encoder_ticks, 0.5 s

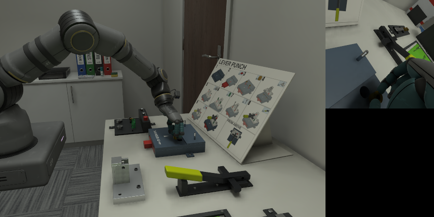R joints 8 52 36 85 108 -77 -50, 547 34 43, 1 -5 -100, 26 -96 5, 5, tips 14 26 90, 15 50 92, 5 37 58. Torso joints 502. Base. Camera 365 -678 385, 18 93 -31, 98 -20 -1
2137,2642,2462,3015,3273,1174,1477,5,14,26,90,15,50,92,5,37,58,502,0,0,2048

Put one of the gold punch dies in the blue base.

2139,2649,2458,3014,3268,1185,1483,2,14,28,89,15,47,91,5,37,58,502,0,0,2048
